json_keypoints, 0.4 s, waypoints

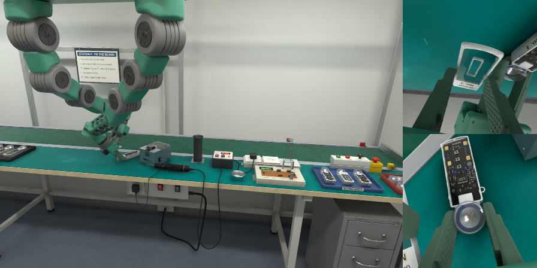R 391 189 12, 54 -27 -80, -44 -90 0, 36. L 413 257 58, -52 14 -84, -26 -97 0, 40. Base. Camera -784 -580 599, 92 25 -31, 27 -96 2
{"right": {"points": [326.8, 221.1, 107.9, 403.5, 214.5, 11.7, 378.7, 164.1, 11.8]}, "left": {"points": [475.3, 240.2, 159.2, 404.8, 228.6, 58.3, 420.4, 286.3, 58.4]}, "base": [0.0, 0.0, 0.000]}

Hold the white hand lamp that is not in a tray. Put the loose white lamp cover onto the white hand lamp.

{"right": {"points": [327.4, 220.7, 108.2, 396.1, 197.9, 11.9, 387.3, 180.0, 12.0]}, "left": {"points": [507.8, 154.0, 170.1, 440.1, 159.4, 68.0, 462.5, 204.9, 68.1]}, "base": [0.1, -0.1, 0.000]}
